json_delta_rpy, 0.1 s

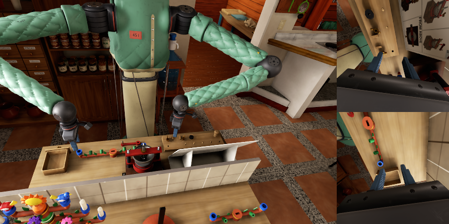R 560 -373 212, 0 0 -100, 100 0 0, 43. L 494 151 162, 0 0 -100, 89 -46 0, 54. Base. Camera 1236 -126 975, -73 21 -65, 21 97 9

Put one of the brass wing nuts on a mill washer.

{"right": {"position": {"x": -0.4, "y": 0.1, "z": 0.2}}, "left": {"position": {"x": -11.8, "y": 17.0, "z": -18.3}, "rotation": {"roll": 0.1, "pitch": 0.2, "yaw": -2.2}}}
